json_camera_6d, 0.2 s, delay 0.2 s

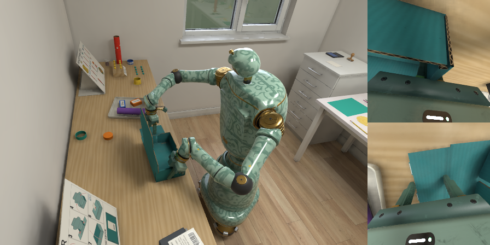R -199 39 1472, -4 81 58, 47 53 -71, 71. L -75 268 1179, -48 77 42, 34 60 -72, 9. Base. Camera 972, 6 -78 -62
{"right": {"position": [-0.199, 0.039, 1.472], "rotation": [0.880, -0.245, 0.408, 0.474, 0.526, -0.706], "gripper": 0.071}, "left": {"position": [-0.075, 0.268, 1.179], "rotation": [0.806, 0.204, 0.555, 0.343, 0.603, -0.720], "gripper": 0.009}, "base": [0.000, 0.000, 0.000]}

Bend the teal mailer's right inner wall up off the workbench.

{"right": {"position": [-0.196, 0.037, 1.462], "rotation": [0.872, -0.083, 0.482, 0.449, 0.527, -0.722], "gripper": 0.070}, "left": {"position": [-0.076, 0.276, 1.184], "rotation": [0.803, 0.216, 0.555, 0.336, 0.605, -0.722], "gripper": 0.000}, "base": [0.000, 0.000, 0.000]}
